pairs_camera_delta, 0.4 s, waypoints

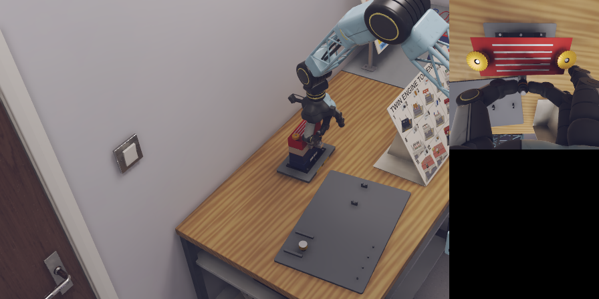R 319 -43 1981, 17 71 68, 60 -62 51, 13, tips 0 -22 157, 30 95 176, 0 15 159, -30 95 176. Camera 1424, -14 -75 -65

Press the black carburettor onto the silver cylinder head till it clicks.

position x=+1 y=+7 z=+6 grip=-13 thumb thumb_x=+0 thumb_y=+10 thumb_z=-5 index index_x=+0 index_y=+0 index_z=+0 middle middle_x=+0 middle_y=-16 middle_z=-8 ring ring_x=+0 ring_y=+0 ring_z=+0
